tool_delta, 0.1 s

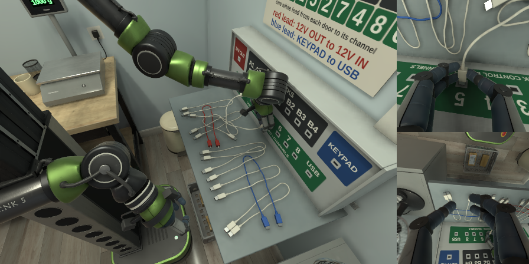R -68 491 152, 32 93 18, -50 0 87, 23, tips 0 -21 146, 12 20 147, -12 20 147. L 228 564 499, 24 97 -3, -26 10 96, 10, tips 0 14 144, 12 -14 146, -12 -14 146. Base. Camera 657, -4 76 64, 100 5 0

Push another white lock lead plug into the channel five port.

R500500500500500500501t500500500i500500500m500500500 L494500501500500500490t500485493i500513495m500513495 B500500500
